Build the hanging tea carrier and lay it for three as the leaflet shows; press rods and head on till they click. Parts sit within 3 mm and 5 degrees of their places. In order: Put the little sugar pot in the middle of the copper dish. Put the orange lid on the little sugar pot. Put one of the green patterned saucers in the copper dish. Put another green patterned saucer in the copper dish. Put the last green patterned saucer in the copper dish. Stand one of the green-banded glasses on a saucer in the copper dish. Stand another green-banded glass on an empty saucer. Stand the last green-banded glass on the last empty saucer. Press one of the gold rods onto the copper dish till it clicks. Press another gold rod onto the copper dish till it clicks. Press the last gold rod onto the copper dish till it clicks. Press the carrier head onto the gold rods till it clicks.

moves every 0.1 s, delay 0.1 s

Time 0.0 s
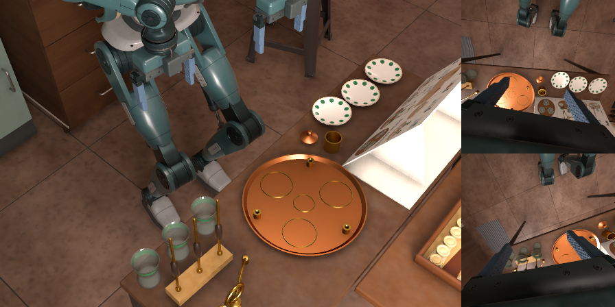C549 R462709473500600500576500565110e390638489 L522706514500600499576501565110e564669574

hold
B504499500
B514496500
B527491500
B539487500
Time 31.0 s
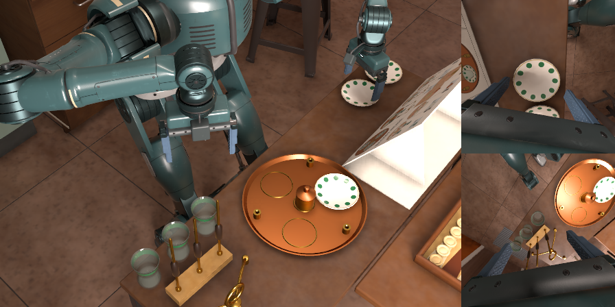C549 R481710432500600500598500518110e407663426 L584768541500600500450500586110e585691613

hold
hold
hold
L501504499501499500500
L501509498
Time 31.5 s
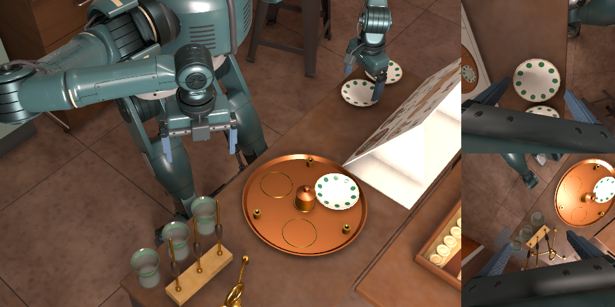C549 R481710432500600500598500518110e407663426 L584768541500600500450500586110e585691613

L501513498
L501514499
L500512500
L499510500
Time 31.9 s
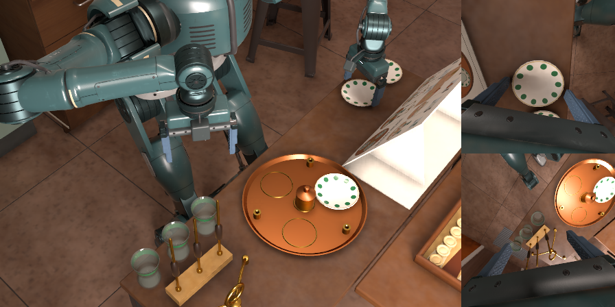C549 R481710432500600500598500518110e407663426 L584774541500600501449499586110e587693610

hold
hold
hold
L500500500500500500491
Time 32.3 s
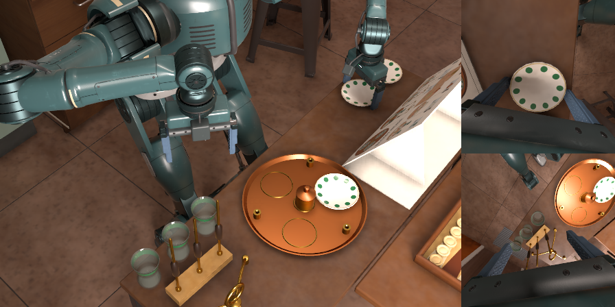C549 R481710432500600500598500518110e407663426 L584776541500600501449499586110e588693610

hold
hold
hold
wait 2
L500492500
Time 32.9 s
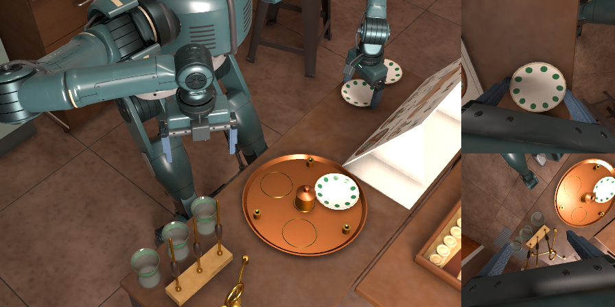C549 R481710432500600500598500518110e407663426 L584776541500600501449499586105e588693610

L500484498
L496481489500497500500
L491483479500494500500
L486483467500491500500
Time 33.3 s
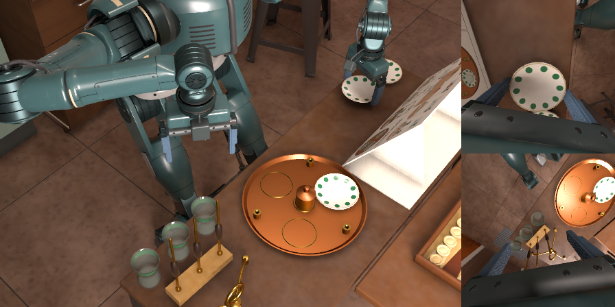C549 R481710432500600500598500518110e407663426 L583769538500600501446499584105e588692610

L482482457499489500500
L479482453500488499500e522504449
L479483452500488500500
L480483452500488500500
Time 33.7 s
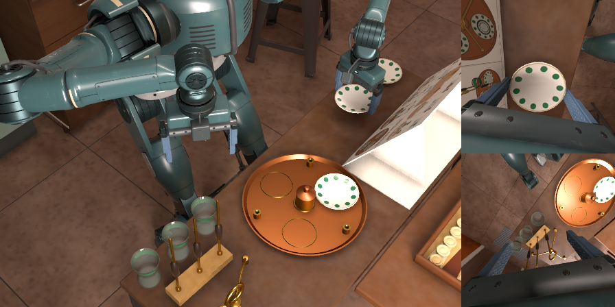C549 R481710432500600500598500518110e407663426 L575762519500600501433500575105e596695593

L479484452499488500500
L479485452499488499500
L478487451500488500500
L478488451500488500500
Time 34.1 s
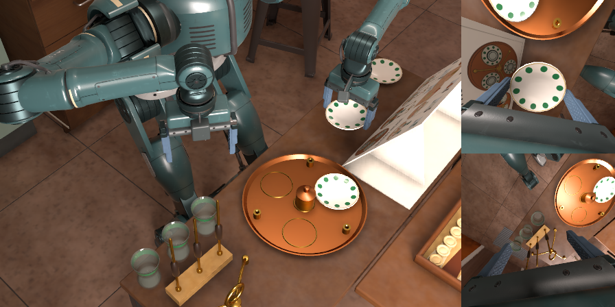C549 R481710432500600500598500518110e407663426 L565755499500600501421500561105e600696568

L479488451499488500500
L479489451499489500500
L478490451499489500500
L478492451499488499500e480494451
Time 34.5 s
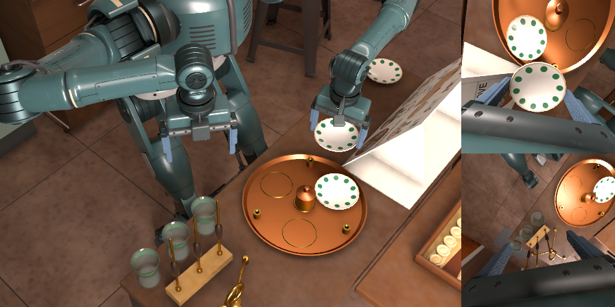C549 R481710432500600500598500518110e407663426 L556750477500600501411499546105e596696544

L479494450499488499500
L479497450500488500500
L478500451500488500500
L478504451499488500500
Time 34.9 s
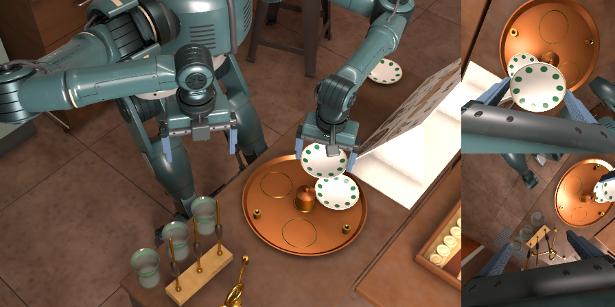C549 R481710432500600500598500518110e407663426 L546748456500600501404499529105e586695523

L479509451499488499500
L481518455499489499500
L484526460499490500500
L489531472499494500500
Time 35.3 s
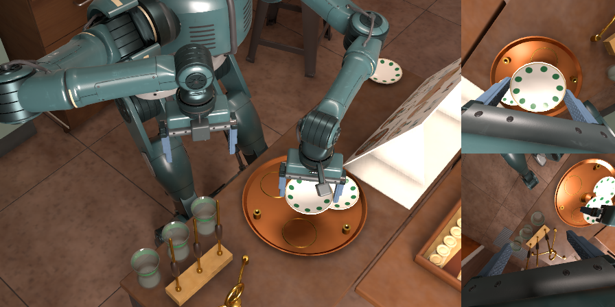C549 R481710432500600500598500518110e407663426 L537753436500600501401500512105e569696506

L494530483
L498523492
L500514498
L501508500
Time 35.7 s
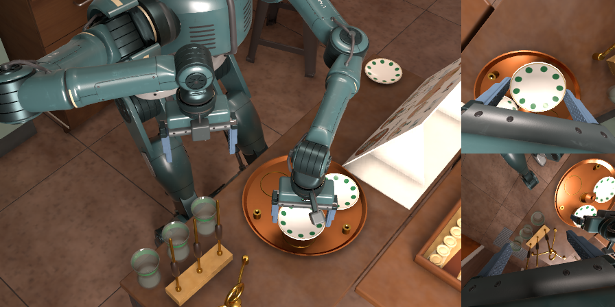C549 R481710432500600500598500518110e407663426 L534764429500600500400500509105e558702500

L501505500
L501503500
hold
hold
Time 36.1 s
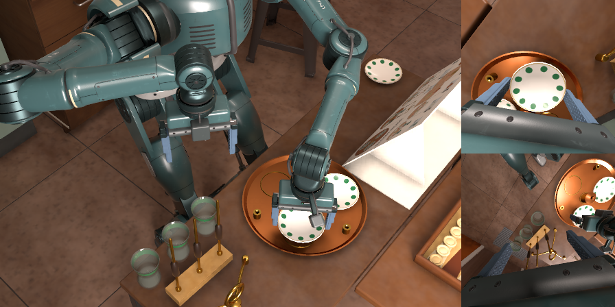C549 R481710432500600500598500518110e407663426 L534766429500600500400500509105e558703500

hold
hold
L500506500
L499512500500499500500
L499516500
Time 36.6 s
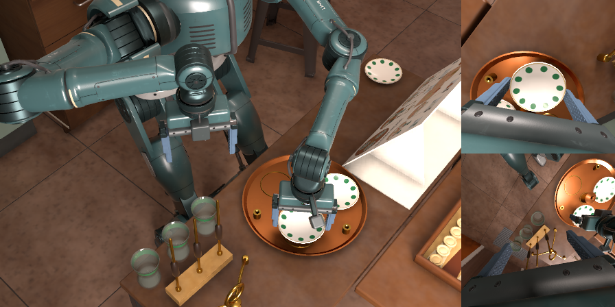C549 R481710432500600500598500518110e407663426 L535768429500600500400500509105e558703500

L500515500
L500513500
L500510500500500500510
hold
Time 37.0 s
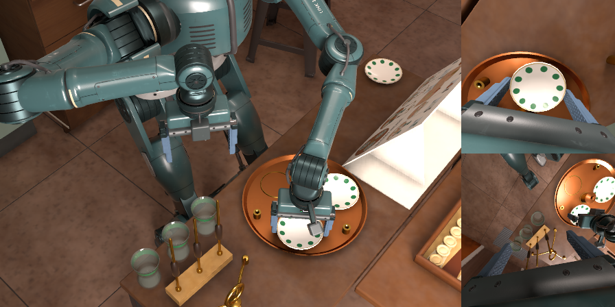C549 R481710432500600500598500518110e407663426 L534774429500600500400500508105e556707500

L500502500
hold
hold
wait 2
L500489500
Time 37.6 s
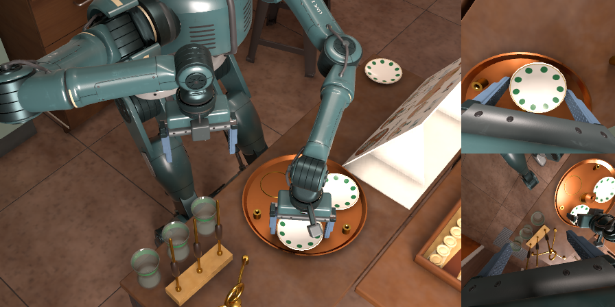C549 R481710432500600500598500518110e407663426 L534775429500600500400500508110e556707500

L500479500
L501478503
L501482508500499500500
L504486521500496500500
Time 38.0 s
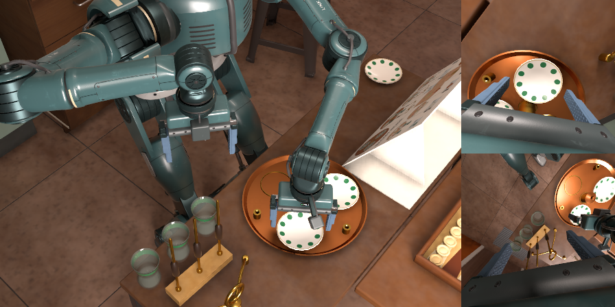C549 R481710432500600500598500518110e407663426 L535767430500600500400500507110e560703501

L508487534500494500500
L512490545500492500500
L515493551500491500500
L518496553500491500500
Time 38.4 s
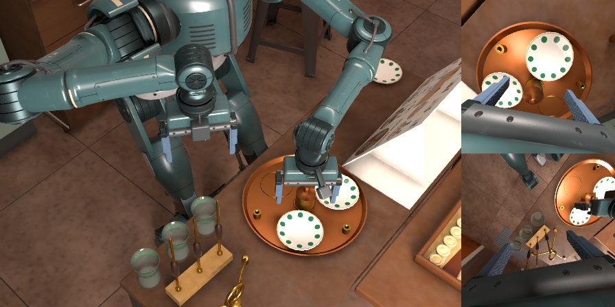C549 R481710432500600500598500518110e407663426 L538762445500600499400500498110e572702509

L520498553501491500500
L521500552501491500500
L522501552501491500500
L523502552501491501500
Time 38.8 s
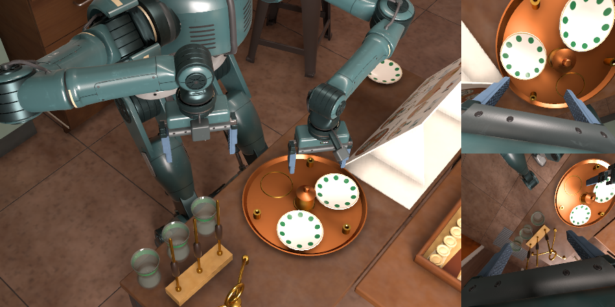C549 R481710432500600500598500518110e407663426 L548761471501600499401500483110e591701532

L524503552501491501500
L524504551501491500500
L525504551501491500500
L525504550501491500500
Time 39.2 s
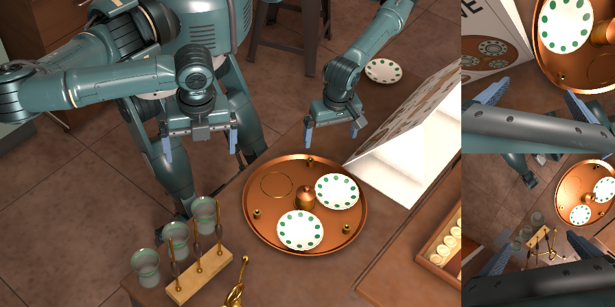C549 R481710432500600500598500518110e407663426 L559763493500600499405500470110e599701556

L526505549501491500500
L526505549501491500500
L527504549500491500500
L527504548500491500500
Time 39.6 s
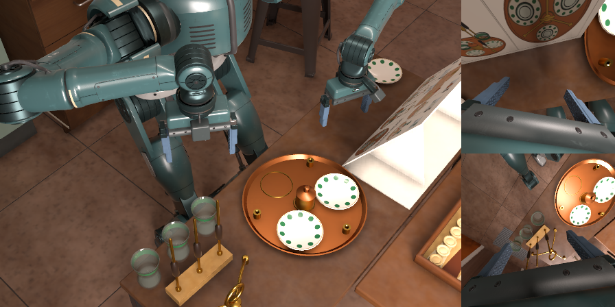C549 R481710432500600500598500518110e407663426 L568764511500600500409500459110e599699576

L528505548501491500500
L528505548501491500500
L529504547501491500500
L530503547500491500500
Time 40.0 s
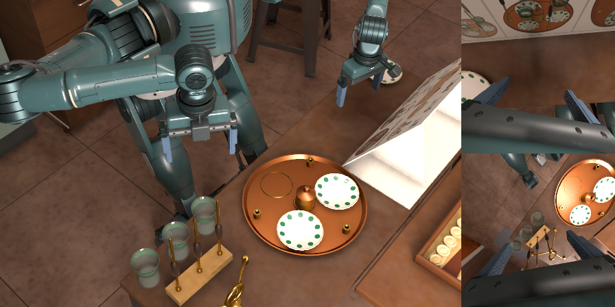C549 R481710432500600500598500518110e407663426 L582767535500600500416500445110e589693607

L530504547500491499500
L530503545501492499500
L530503543501494500500e476491528
R500500500 L527502536
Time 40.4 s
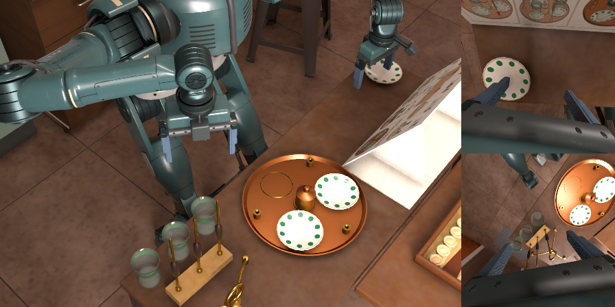C549 R481710432500600500598500518110e407663426 L594768552500600500423500437110e580688620

L520501527500499500500
L513500517
L507500509
L504500505
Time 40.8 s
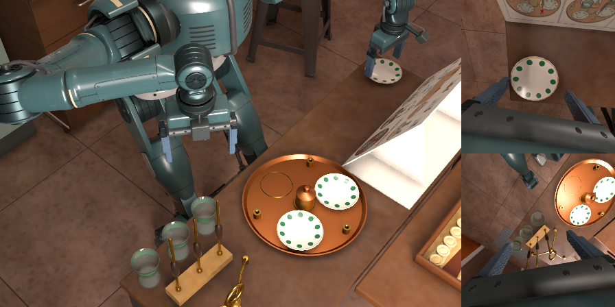C549 R481710432500600500598500518110e407663426 L602768562500600500424500435110e574686626

L503500503
L502500502
hold
hold
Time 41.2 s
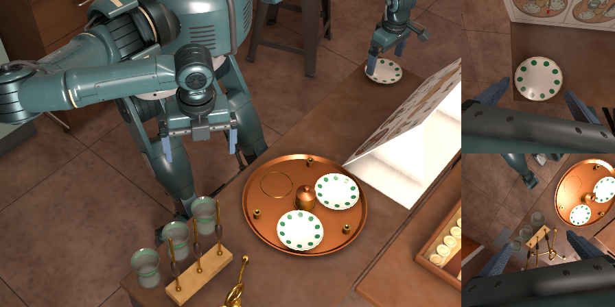C549 R481710432500600500598500518110e407663426 L603768564500600500424500435110e573685627

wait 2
L501504498
L502508497
L502512498
L501514499
